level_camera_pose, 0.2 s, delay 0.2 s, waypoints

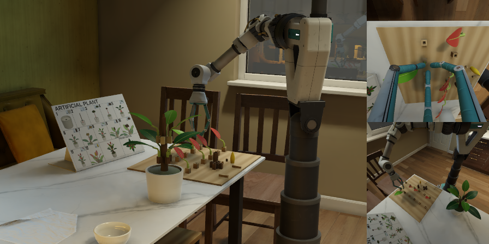R 67 604 2412, -4 97 -23, 53 -17 -83, 15, tips 0 -14 199, 12 7 199, -12 7 199. Base. Camera 698, 0 22 98, 100 -1 0
R517651853496597477553483417015t500500500i500500500m500500500 B500500500

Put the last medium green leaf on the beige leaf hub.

R516652853495597478553484417015t500501500 B500501500
